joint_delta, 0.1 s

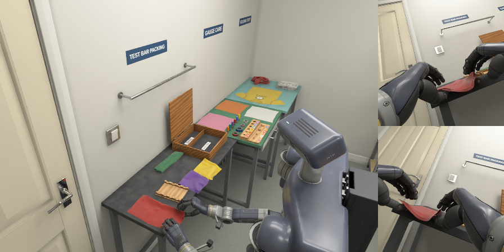R joints -59 -7 47 78 -14 30 32, 542 -89 824, 79 44 -42, 47 -2 88, 20, tips 15 29 124, 21 63 125, 4 64 125, -12 63 122, -27 65 109. L joints -23 -1 4 75 -13 29 26, 539 8 825, 76 -50 -41, -47 2 -88, 21, tips 15 -27 124, 21 -64 125, 4 -63 125, -13 -63 122, -27 -66 109. Torso joints 553. Base. Camera 65 734 1831, 41 -78 -48, -88 -47 1

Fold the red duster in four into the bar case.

R502500498495503506496492t500504500i500495500m500495500r500495500l500496500 L500500499495503505497493t500497500i500505500m500504500r500505500l500505500 B500500500
